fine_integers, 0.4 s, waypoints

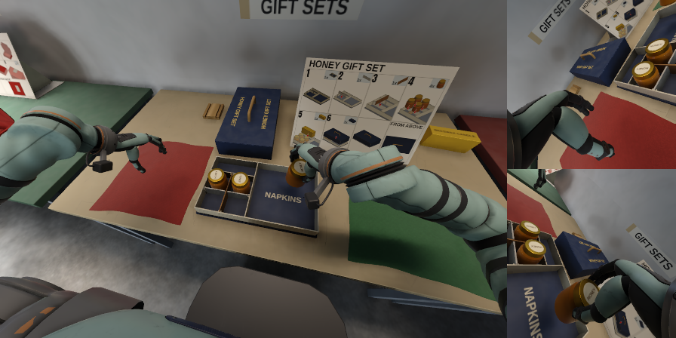R 430 -26 154, 18 11 -98, 83 52 21, 46, tips 13 10 104, 18 68 105, 4 69 105. L 389 381 144, 0 0 -100, -97 25 0, 63, tips 13 -1 105, 17 -78 106, 4 -77 105. Base. Camera 163 20 510, 56 16 -82, 22 -97 -4
43015,-2591,15411,14564,26453,2795,4628,1269,954,10441,1793,6785,10535,370,6899,10519,38903,38056,14368,-19179,24857,19,6334,1278,-124,10463,1750,-7759,10571,357,-7677,10523,0,0,0

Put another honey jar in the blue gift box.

38060,11379,15534,12831,27469,2822,3077,1273,1964,10343,1761,6283,10503,396,6487,10434,38873,38087,14364,-19170,24851,9,6365,1285,-134,10465,1745,-7754,10573,362,-7697,10525,-1,-2,4
